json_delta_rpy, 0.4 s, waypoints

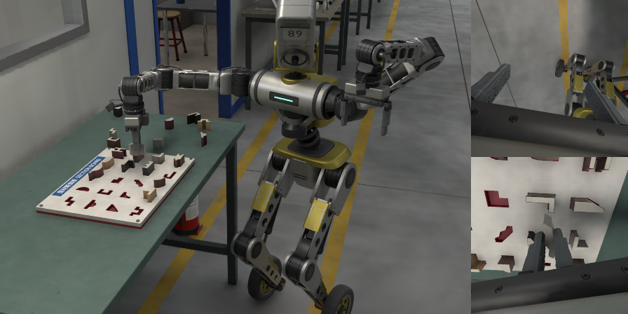R 481 -344 107, -1 0 -100, -80 -60 0, 14. L 302 385 294, 0 0 -100, 0 -100 0, 110. Base. Camera 1714 1011 907, -72 -55 -42, -60 80 -1

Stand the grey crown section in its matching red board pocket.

{"right": {"position": {"x": 39.9, "y": 37.8, "z": -0.9}, "rotation": {"roll": 0.0, "pitch": -0.5, "yaw": -32.3}, "grip": 0.00}, "left": {"position": {"x": 0.1, "y": 0.0, "z": 0.0}}}
